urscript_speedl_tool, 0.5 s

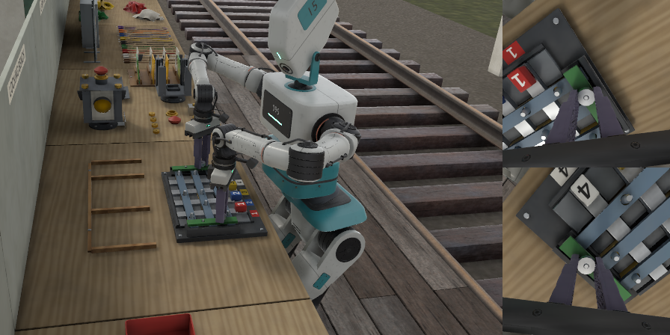R -113 893 1811, 0 100 0, -63 0 -78, 25. L -26 890 1463, 0 100 0, -18 0 -98, 25. Base. Camera 953, 3 44 90, 100 -7 0

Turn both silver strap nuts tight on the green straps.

speedl(in_tool([0.000, 0.001, 0.001, 0.01, -0.02, 0.73]), a=5) # right
rq_move(177) # right
speedl(in_tool([0.001, 0.001, 0.000, 0.00, 0.00, 0.70]), a=5) # left
rq_move(179) # left
set_base([0.000, 0.000, 0.000])
